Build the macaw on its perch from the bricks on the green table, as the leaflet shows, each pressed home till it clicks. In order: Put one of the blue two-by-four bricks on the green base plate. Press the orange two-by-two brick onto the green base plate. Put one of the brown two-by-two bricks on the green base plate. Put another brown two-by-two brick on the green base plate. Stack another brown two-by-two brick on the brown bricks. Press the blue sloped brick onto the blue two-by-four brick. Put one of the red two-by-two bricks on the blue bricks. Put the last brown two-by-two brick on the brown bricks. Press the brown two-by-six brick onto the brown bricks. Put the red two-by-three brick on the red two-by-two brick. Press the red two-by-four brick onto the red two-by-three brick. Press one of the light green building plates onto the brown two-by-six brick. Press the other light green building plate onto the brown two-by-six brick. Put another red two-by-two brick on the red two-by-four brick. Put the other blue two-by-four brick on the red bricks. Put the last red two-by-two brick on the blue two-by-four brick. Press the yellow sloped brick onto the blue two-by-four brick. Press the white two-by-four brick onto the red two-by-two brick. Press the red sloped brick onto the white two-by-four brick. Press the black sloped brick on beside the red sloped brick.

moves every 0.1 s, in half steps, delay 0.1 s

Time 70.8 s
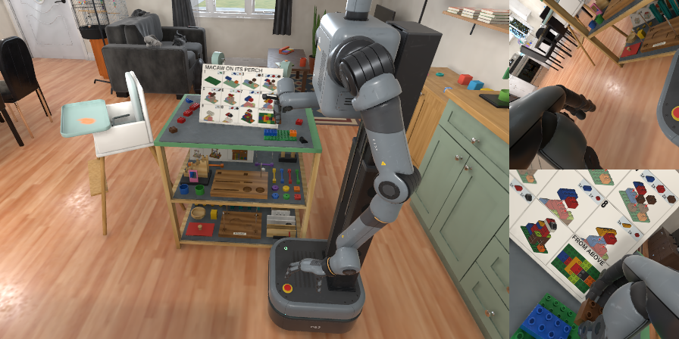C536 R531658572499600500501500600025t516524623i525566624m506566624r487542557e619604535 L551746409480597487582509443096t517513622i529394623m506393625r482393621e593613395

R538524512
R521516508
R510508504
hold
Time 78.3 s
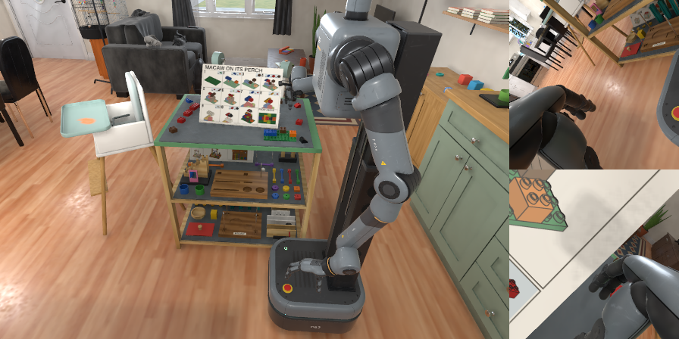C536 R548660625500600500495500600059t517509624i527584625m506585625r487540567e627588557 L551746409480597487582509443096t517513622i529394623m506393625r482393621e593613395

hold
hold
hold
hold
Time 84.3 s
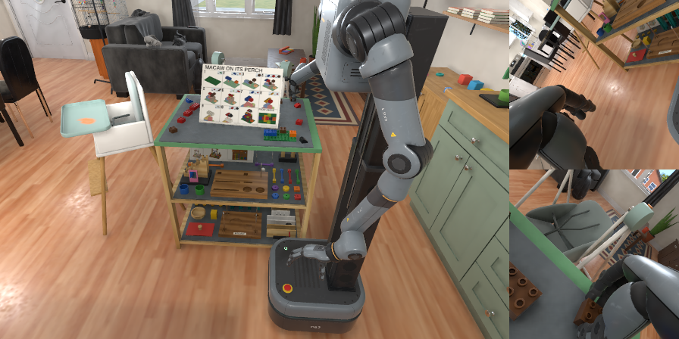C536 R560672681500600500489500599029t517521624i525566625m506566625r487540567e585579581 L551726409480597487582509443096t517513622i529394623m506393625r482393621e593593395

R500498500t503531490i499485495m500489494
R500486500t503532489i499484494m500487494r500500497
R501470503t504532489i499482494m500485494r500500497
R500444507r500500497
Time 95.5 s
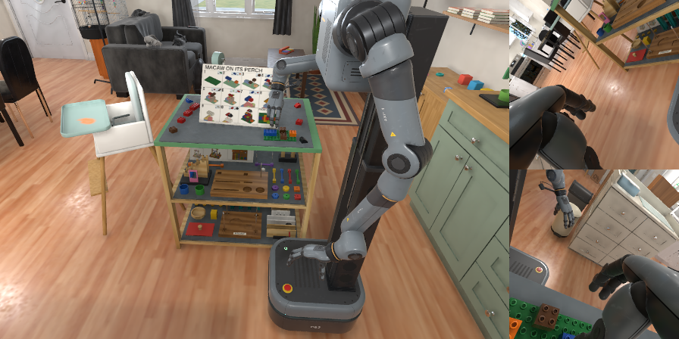C536 R525651557501600500467501406059t517509623i527585624m506585625r487541567e612575568 L551726409480597487582509443096t517513622i529394623m506393625r482393621e593593395

R418486510500562500500e479542466
R418488510500562500500
R418490510501560503500
R416494509501556503500
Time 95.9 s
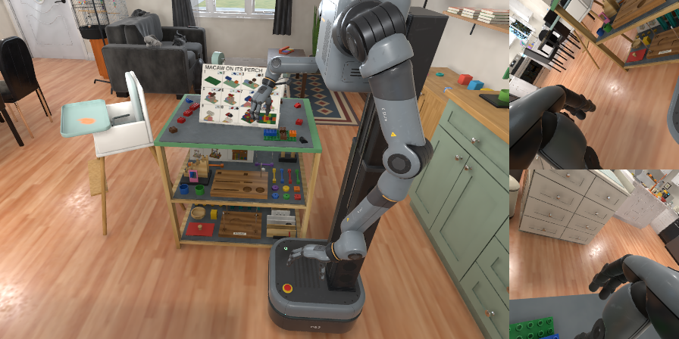C536 R508647560501600499429500430059t517509623i527585624m506585625r487541567e607584562 L551726409480597487582509443096t517513622i529394623m506393625r482393621e593593395

R416498509502548501500
R426504508502536501500
R437508506502524501500
R457508504502512501500
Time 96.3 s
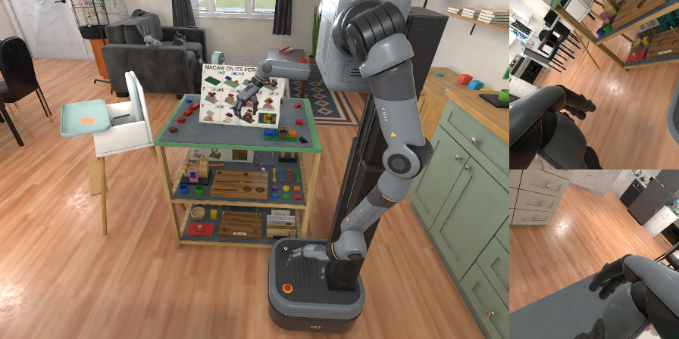C536 R490646562500600499409500459059t517509623i527585624m506585625r487541567e597593556 L551726409480597487582509443096t517513622i529394623m506393625r482393621e593593395

R475504503
R487502501
hold
hold
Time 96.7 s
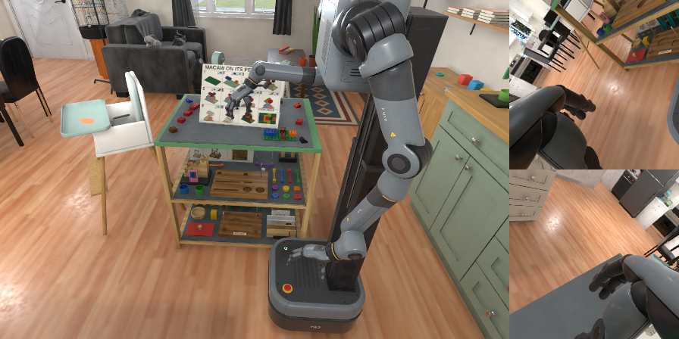C536 R483647563500600500407500464059t517509623i527585624m506585625r487541567e592595555 L551726409480597487582509443096t517513622i529394623m506393625r482393621e593593395

hold
B504500500
B516500502
B532500504
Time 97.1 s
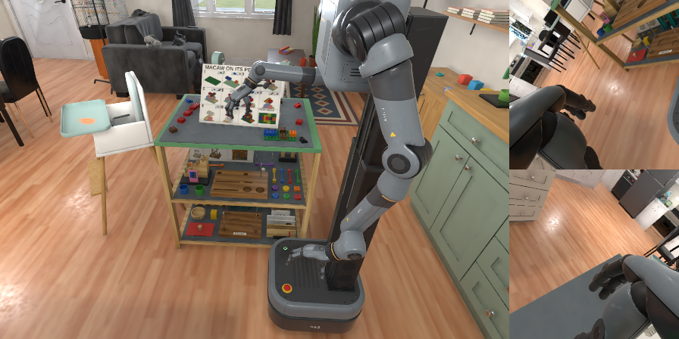C536 R483647563500600500407500464059t517509623i527585624m506585625r487541567e591595555 L550726409480597487582509443096t517513622i529394623m506393625r482393621e592593395

B545500505
B552500506
B550500506
B542500506
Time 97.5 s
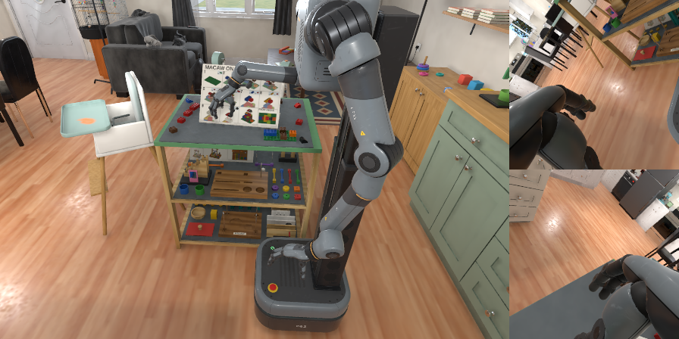C536 R461648562500600500407500463059t517509623i527585624m506585625r487541567e573595556 L531726410480597486582509444096t517513622i529394623m506393625r482393621e576593396

B528500504
hold
hold
hold
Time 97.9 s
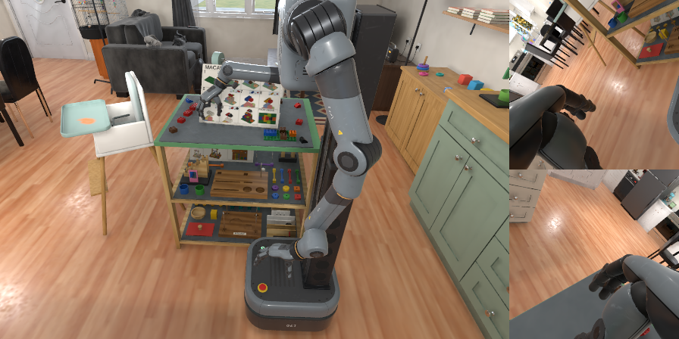C536 R450648561500600500408500462059t517509623i527585624m506585625r487541567e559595557 L522726410481597486583508445096t517513622i529394623m506393625r482393621e564593397

hold
hold
hold
hold
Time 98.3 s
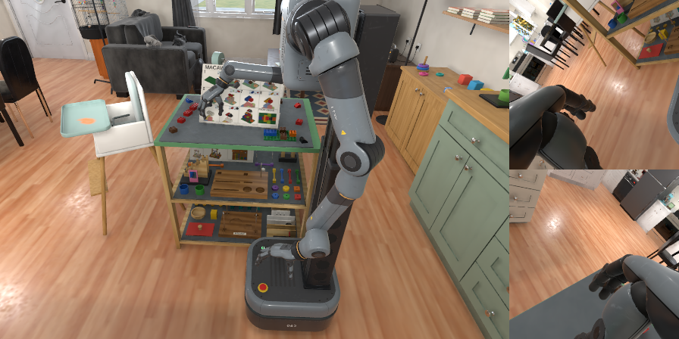C536 R451648561500600500408500462059t517509623i527585624m506585625r487541567e560595557 L523726410481597486583509445096t517513622i529394623m506393625r482393621e565593397

hold
hold
hold
R487500501500504500500
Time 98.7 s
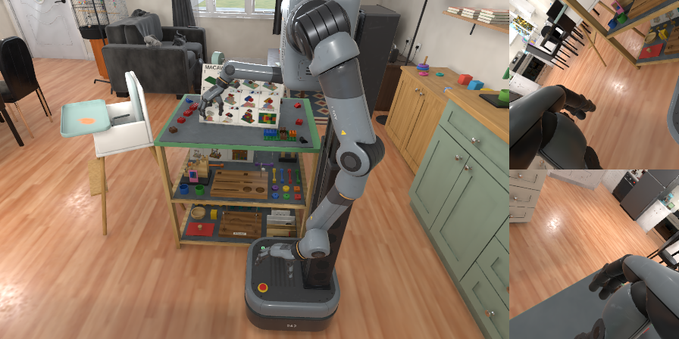C536 R452647561500600500408500462059t517509623i527585624m506585625r487541567e560595556 L523726410480597486583509445096t517513622i529394623m506393625r482393621e565593397

R472502504500510500500
R451504507500522500500
R434506511500534500500
R424512512500546500500
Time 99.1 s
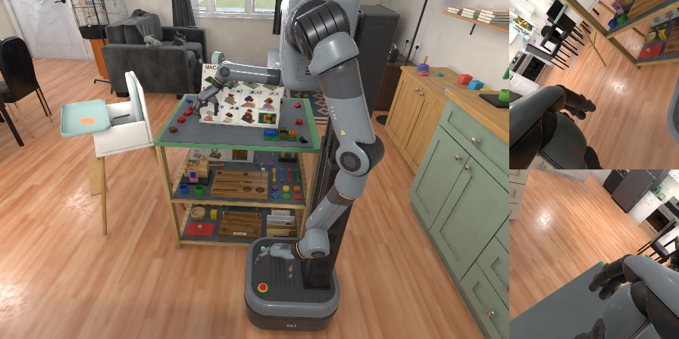C536 R444648563500600500404500473059t517509623i527585624m506585625r487541567e555597555 L523726410480597486583509445096t517513622i529394623m506393625r482393621e565593397

R417520512500556500500e425524453
R414524512502562501500e426514470
R416524513502564501500e426506489
R418524514502564501500e420502488
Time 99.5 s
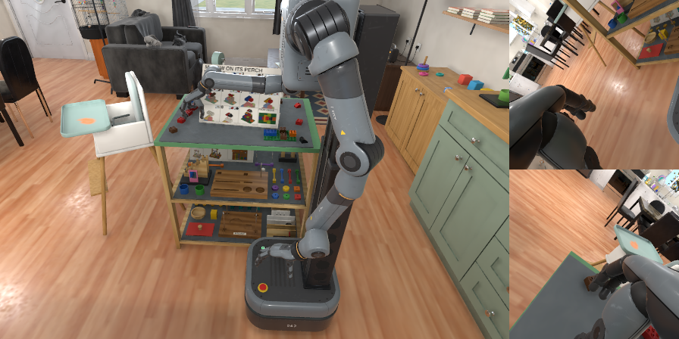C536 R426652565501600499401501514059t517509623i527585624m506585625r487541567e540602547 L523726410480597486583509445096t517513622i529394623m506393625r482393621e565593397

R419526513502564501500e411496487
R421530509502560501500e407486494
R424532509503554502500e404480492
R434530508503540502500e413476492
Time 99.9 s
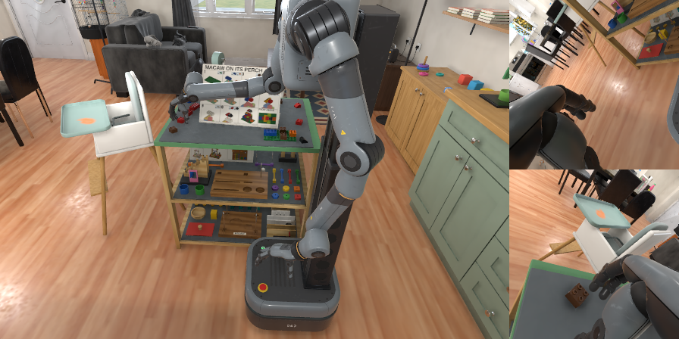C536 R409658568501600499417501556059t517509623i527585624m506585625r487541567e521601546 L523726410480597486583509445096t517513622i529394623m506393625r482393621e565593396

R446526504502530501500e427476496
R465518504502520501500e449480499
R480510502502510501500
R492504502
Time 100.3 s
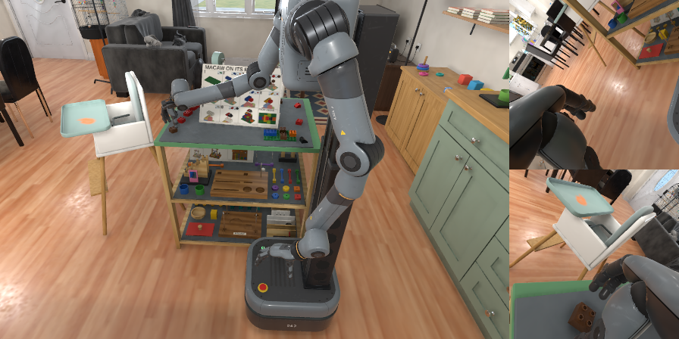C536 R399664569501600500430500571059t517509623i527585624m506585625r487541567e505596545 L523726410480597486583509445096t517513622i529394623m506393625r482393621e565593396

R497502501
hold
hold
R501508506t500505500i499494500m500495500
R503516511
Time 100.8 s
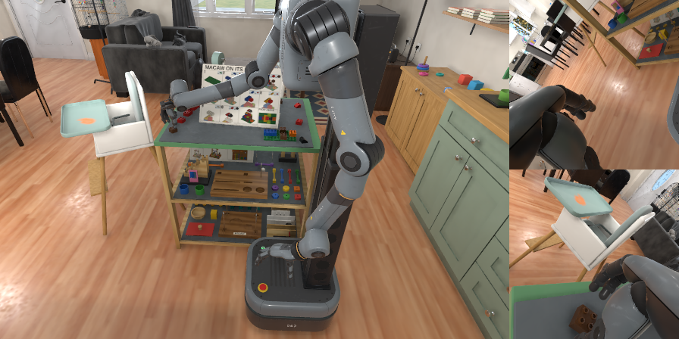C536 R398664570500600500430500572059t517509623i527585624m506585625r487541567e503595544 L523726410480597486583509445096t517513622i529394623m506393625r482393621e565593396

R501526510t500505500i499495500m500495500
R500530507t500504500i500495500m500495500
R501528503t500504500i500495500m500495500
R500522500t500504500i500495500m500495500
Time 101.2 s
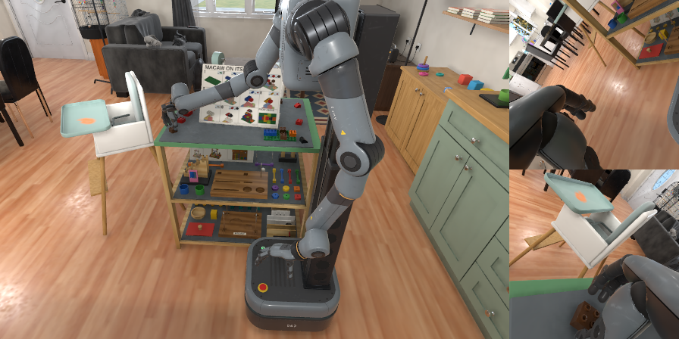C536 R398669572500600500430500572047t517515624i526578624m506578625r487541567e501594544 L523726410480597486583509445096t517513622i529394623m506393625r482393621e565593396

Rt500504500i500496500m500495500
R501502498t500504500i500496500m500495500
Rt500504500i500496500m500495500
Rt500504500i500496500m500495500
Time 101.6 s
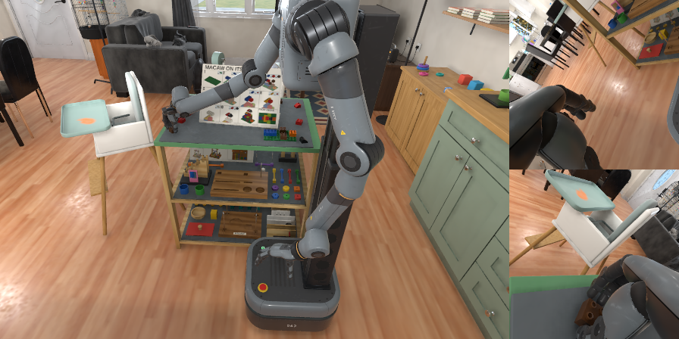C536 R398672572500600500430500572036t517519624i526572624m506572625r487541567e500593544 L523726410480597486583509445096t517513622i529394623m506393625r482393621e565593396

Rt500504500i500496500m500495500
Rt500504500i500496500m500494500
Rt500499500i500496500m500500499
Rt501511498i500496499m500495498r500500499
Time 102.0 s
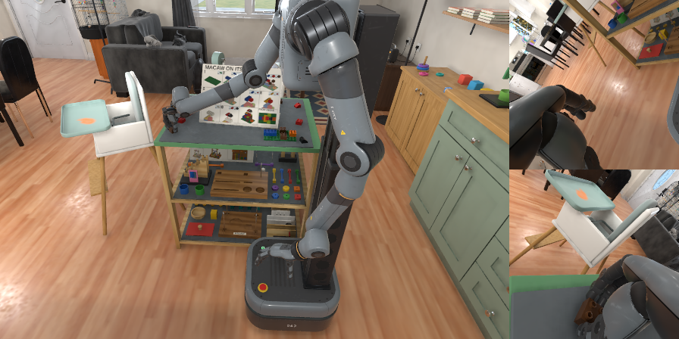C536 R399672572500600500430500572029t517522624i525568625m506567625r487541567e500593544 L523726410480597486583509445096t517513622i529394623m506393625r482393621e565593396

Rt502523493i499491497m500490495r500500497
R500498500t503533489i499487496m500485494
R499488502t503530490i499486496r500500497
R502474501t503530490i499485496m500484494r500500497
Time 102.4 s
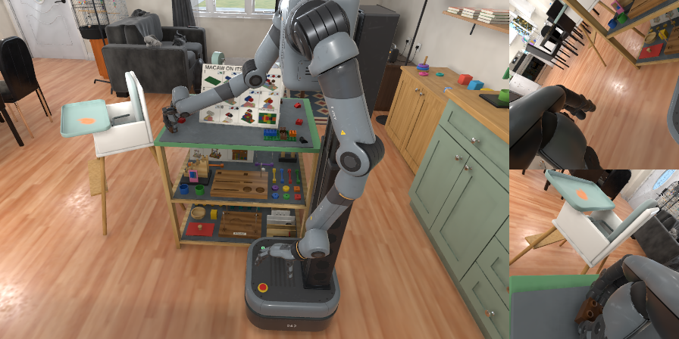C536 R399671572500600500430500572026t517525623i525567624m506567624r487541564e500593544 L523726410480597486583509445096t517513622i529394623m506393625r482393621e565593396

R516454501r500500497
R538444500r500500497
R574450502
R608466501r500501497
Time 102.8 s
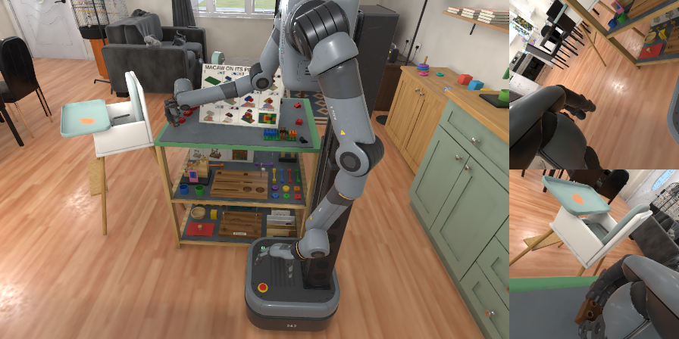C536 R404662571500600500430500572025t517524623i525567625m506566625r487541560e508597545 L523726410481597486583509445096t517513622i529394623m506393625r482393621e565593396

R621478503500488500500e632522515
R617484502500476500500e633508525
R613494505498464499500r500501498e630492537
R607502506499454497500
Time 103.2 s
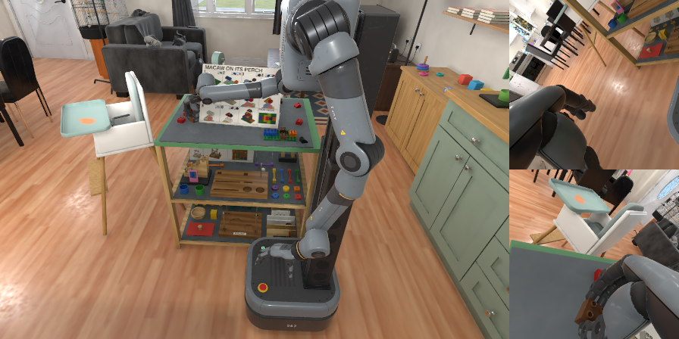C536 R429657571499600500422499563025t517524623i525567625m506566625r487542558e534602548 L523726410480597486583509445096t517513622i529394623m506393625r482393621e565593397

R603508505501448498500
R598510502500444500500
R596508497498442499500
R596506494498440499500
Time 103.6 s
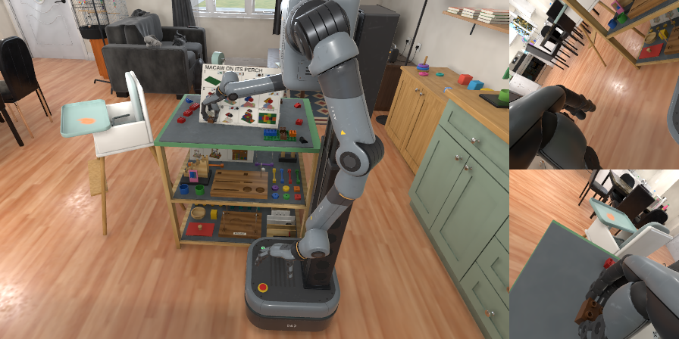C536 R451658572500600501404499529025t517524623i525567625m506566625r486543556e559594559 L523726410480597486583509445096t517513622i529394623m506393625r482393621e565593397

R591506491498440499500e559396598
R589506485498438499500
R587502481498438499500
R587500479498436499500
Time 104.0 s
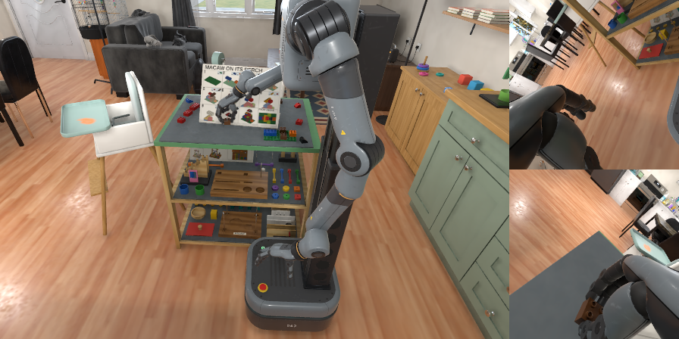C536 R470659569500600501401500484025t517524623i525567625m506566625r486543556e573574578 L523726410480597486583509445096t517513622i529394623m506393625r482393621e565593396

R588500477498434499500
R588500477498436499500
R588500477498438499500
R591500479498438499500
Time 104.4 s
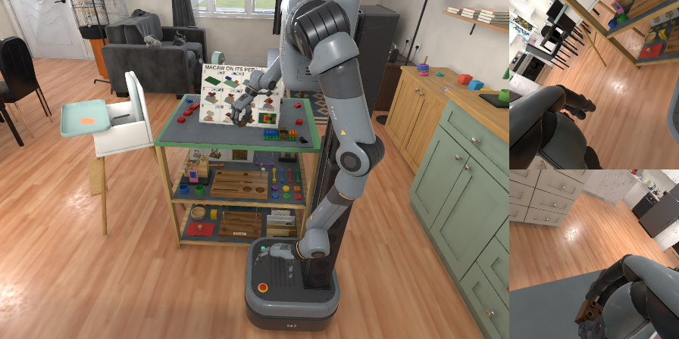C536 R489659564499600501419500441025t517524623i525567625m506566625r486543556e566547596 L523726410480597486583509445096t517513622i529394623m506393625r482393621e565593396

R593498483498438499500
R596498487499440497500
R596498490499444497500
R602496488498444499500
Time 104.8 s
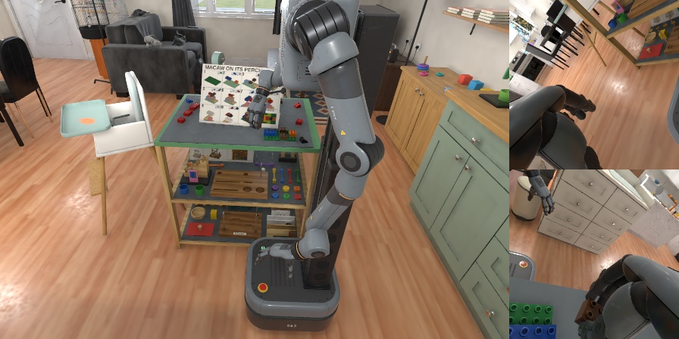C536 R509659561499600501452500412025t517524623i525567625m506566625r486543556e549531602 L523726410480597486583509445096t517513622i529394623m506393625r482393621e565593396

R600496487498450499500
R596498490499456497500
R584498491499464497500
R568498493500474500500
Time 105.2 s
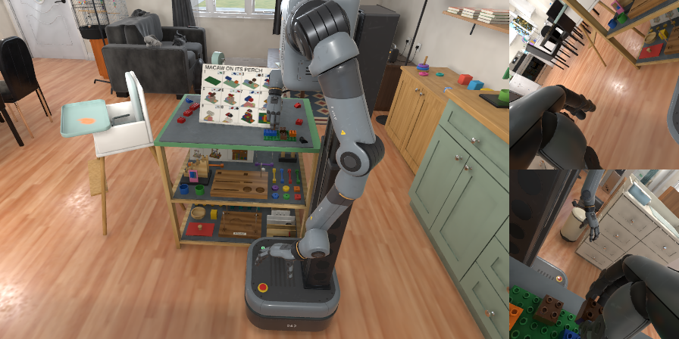C536 R529658558500600500485500401025t517524623i525567625m506566625r486543556e545526603 L523726410480597486583509445096t517513622i529394623m506393625r482393621e565593396

R546498494500484500500
R528500496498490499500
R514500500
hold
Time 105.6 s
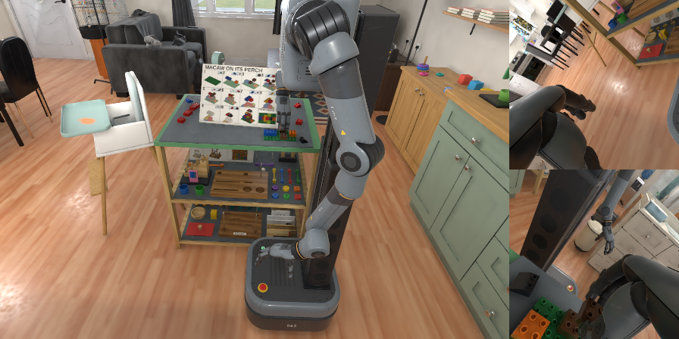C536 R538658557500600500496500400025t517524623i525567625m506566625r486543556e546526602 L523726410480597486583509445096t517513622i529394623m506393625r482393621e565593396

R500498500501500498500
hold
hold
R501514503501498498500
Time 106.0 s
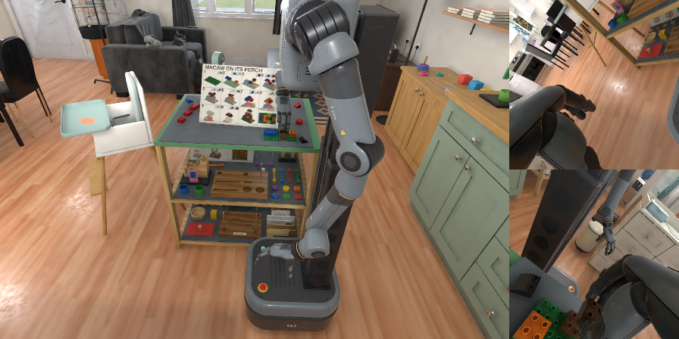C536 R538658557500600500496500400025t517524623i525567625m506566625r486543556e546525602 L523726410480597486583509445096t517513622i529394623m506393625r482393621e565593396

R501526503504496498500
R500530500502498497500
R502528501502500497500
R500522504
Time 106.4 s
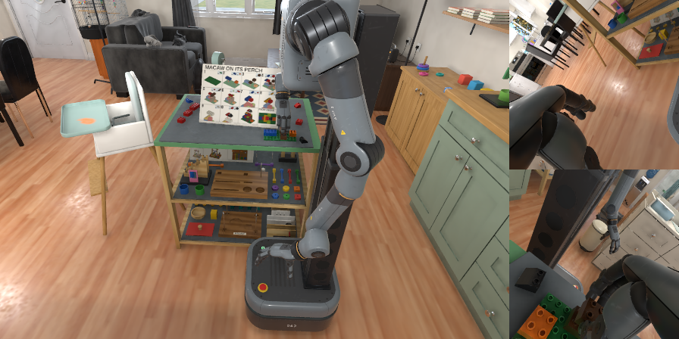C536 R538663557502600501498501400025t517524623i525567625m506566625r486543556e546530603 L523726410480597486583509445096t517513622i529394623m506393625r482393621e565593396

R500514504
R497506498
R494504491
R499504494
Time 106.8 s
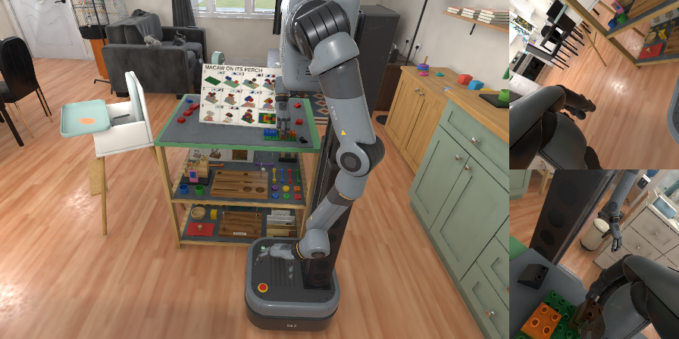C536 R539665557503600502498502400025t517524623i525566625m506566624r486543556e546533603 L523726410480597486583509445096t517513622i529394623m506393625r482393621e565593396

R504504500
R507502504
R506502506
R502504501t505531489i499486495m500486494
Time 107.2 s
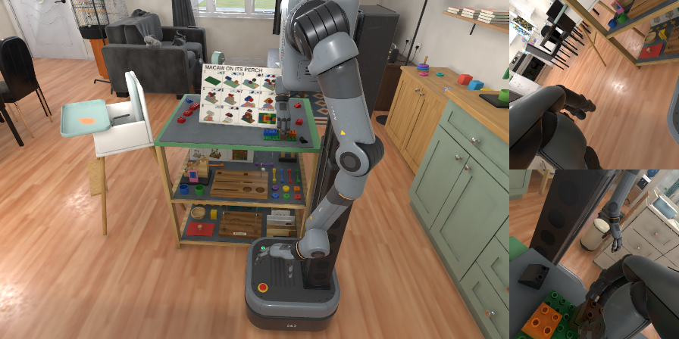C536 R539665558503600502498502400025t516524623i525566625m506566625r486543556e546533603 L523726410480597486583509445096t517513622i529394623m506393625r482393621e565593397

R497506498
R494504499
R493502500
R499502497
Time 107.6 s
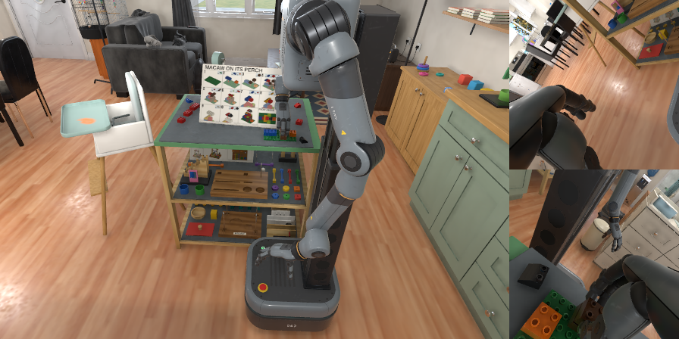C536 R539665557503600502498502400025t517524623i525566624m506566624r486543556e546533603 L523726410480597486583509445096t517513622i529394623m506393625r482393621e565593396

R505504496
R504504498
R501506498
R498512499
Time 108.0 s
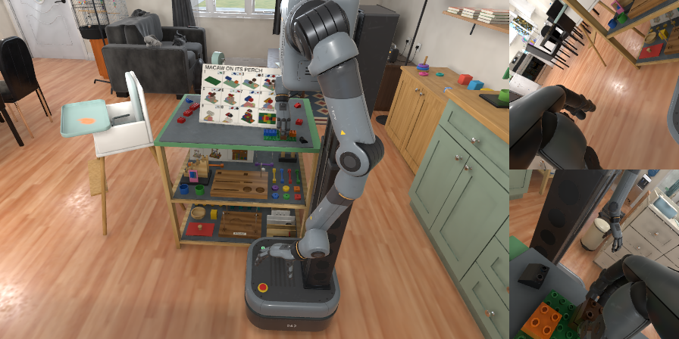C536 R539665557503600502498502400025t517524623i525566624m506566624r486543556e546533603 L523726410480597486583509445096t517513622i529394623m506393625r482393621e565593396

R499518497
R501518498
R500516500t503532489m500486495
hold
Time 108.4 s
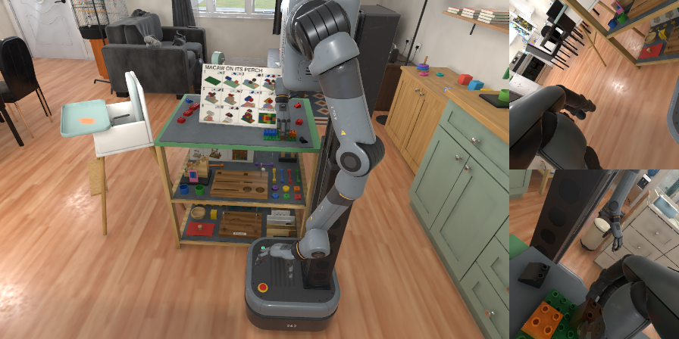C536 R539666557503600502498502400025t517523623i525565624m506565623r486543556e546534603 L523726410480597486583509445096t517513622i529394623m506393625r482393621e565593397

R500514500
R500508500
R500502500
hold
hold
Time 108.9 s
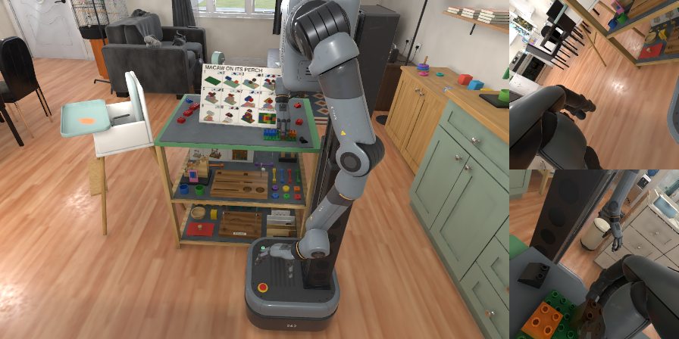C536 R539666557503600502498502400025t517523623i525565624m506565624r486543556e546534603 L523726410480597486583509445096t517513622i529394623m506393625r482393621e565594397

hold
Rt501517496i499493498m500493497
Rt500501500i500499500m500499500
Rt500499500i500501500m500501500
Rt500499500i500502500m500502500
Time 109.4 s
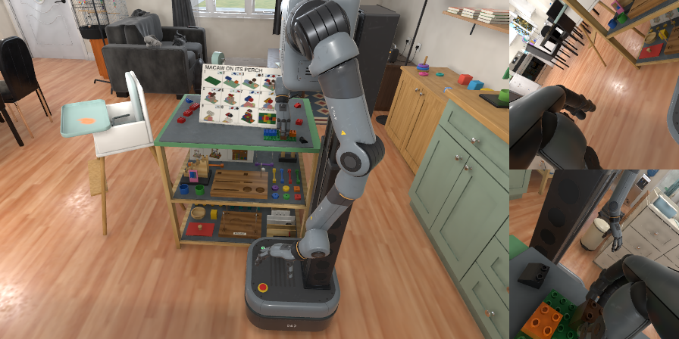C536 R539666557503600502498502400028t517521624i525566624m506565624r486543556e546534603 L523726410480597486583509445096t517513622i529394623m506393625r482393621e565593396

Rt500499500i500503500m500502500
Rt500498500i500503500m500503500
Rt500493500i501509501m500510501r500499504
Rt500490500i501514501m500515501r500498506
